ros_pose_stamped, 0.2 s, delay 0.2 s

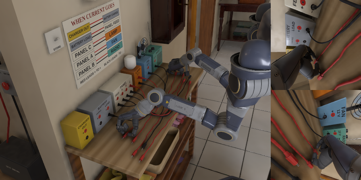R 530 -404 2, 10 -54 -84, 98 19 0, 8, tips 18 31 107, 18 64 107, 6 43 74, -10 40 66, -22 39 59. L 541 221 4, 2 54 -84, -100 6 1, 9, tips 18 -30 106, 18 -64 107, 7 -44 74, -10 -40 66, -21 -39 60. Base. Camera 61 919 757, 43 -74 -52, -88 -46 -7
right_pose: {position: {x: 0.5304, y: -0.4043, z: 0.0020}, orientation: {x: 0.611, y: 0.739, z: -0.182, w: 0.219}}
right_gripper: {position: 0.0082}
right_thumb: {thumb_x: 0.0179, thumb_y: 0.0305, thumb_z: 0.1069}
right_index: {index_x: 0.0176, index_y: 0.0640, index_z: 0.1074}
right_middle: {middle_x: 0.0060, middle_y: 0.0434, middle_z: 0.0742}
right_ring: {ring_x: -0.0098, ring_y: 0.0404, ring_z: 0.0662}
right_little: {little_x: -0.0215, little_y: 0.0394, little_z: 0.0595}
left_pose: {position: {x: 0.5406, y: 0.2214, z: 0.0041}, orientation: {x: -0.659, y: 0.698, z: 0.196, w: 0.203}}
left_gripper: {position: 0.0085}
left_thumb: {thumb_x: 0.0178, thumb_y: -0.0300, thumb_z: 0.1059}
left_index: {index_x: 0.0180, index_y: -0.0636, index_z: 0.1074}
left_middle: {middle_x: 0.0066, middle_y: -0.0435, middle_z: 0.0739}
left_ring: {ring_x: -0.0097, ring_y: -0.0399, ring_z: 0.0656}
left_little: {little_x: -0.0210, little_y: -0.0390, little_z: 0.0596}
base: {forward: 0.0000, left: 0.0000, turn_left: 0.000}

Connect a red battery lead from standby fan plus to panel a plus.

right_pose: {position: {x: 0.5333, y: -0.4013, z: -0.0009}, orientation: {x: 0.611, y: 0.739, z: -0.182, w: 0.218}}
right_gripper: {position: 0.0081}
right_thumb: {thumb_x: 0.0180, thumb_y: 0.0306, thumb_z: 0.1069}
right_index: {index_x: 0.0173, index_y: 0.0639, index_z: 0.1073}
right_middle: {middle_x: 0.0057, middle_y: 0.0434, middle_z: 0.0737}
right_ring: {ring_x: -0.0098, ring_y: 0.0405, ring_z: 0.0659}
right_little: {little_x: -0.0210, little_y: 0.0395, little_z: 0.0589}
left_pose: {position: {x: 0.5405, y: 0.2216, z: -0.0008}, orientation: {x: -0.658, y: 0.698, z: 0.196, w: 0.203}}
left_gripper: {position: 0.0084}
left_thumb: {thumb_x: 0.0186, thumb_y: -0.0300, thumb_z: 0.1059}
left_index: {index_x: 0.0177, index_y: -0.0631, index_z: 0.1072}
left_middle: {middle_x: 0.0066, middle_y: -0.0436, middle_z: 0.0741}
left_ring: {ring_x: -0.0098, ring_y: -0.0398, ring_z: 0.0656}
left_little: {little_x: -0.0207, little_y: -0.0391, little_z: 0.0597}
